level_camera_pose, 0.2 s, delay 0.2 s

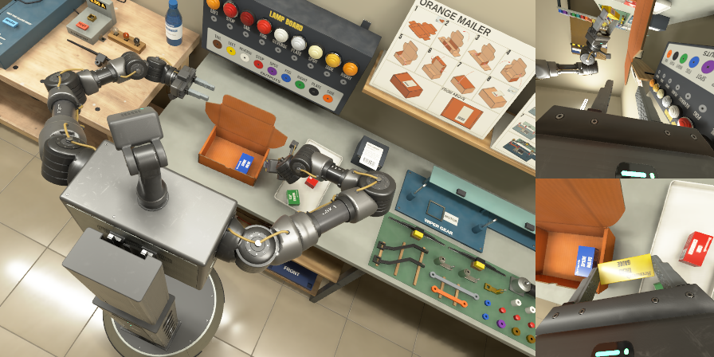R 273 1249 708, 0 85 53, 100 2 -2, 89. L -8 1118 907, 93 0 -36, 36 -1 93, 40. Base. Camera 1369, 16 88 46, 98 -18 0
R568812427500585553600502498089 L498779477593500464536499593040 B500500500

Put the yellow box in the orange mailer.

R546813438511585551597501478085
